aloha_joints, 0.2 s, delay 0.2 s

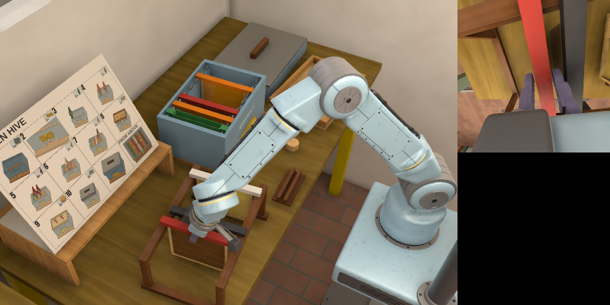R joints -32 36 16 100 -47 42 54, 494 368 140, 30 4 -95, 14 -99 1, 27. Torso joints 466. Camera 94 917 1125, 34 -61 -72, -87 -49 0
[-0.567, 0.634, 0.286, 1.745, -0.823, 0.728, 0.936, 0.37, 0.466]

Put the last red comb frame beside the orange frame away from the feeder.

[-0.561, 0.632, 0.283, 1.756, -0.824, 0.714, 0.939, 0.28, 0.466]
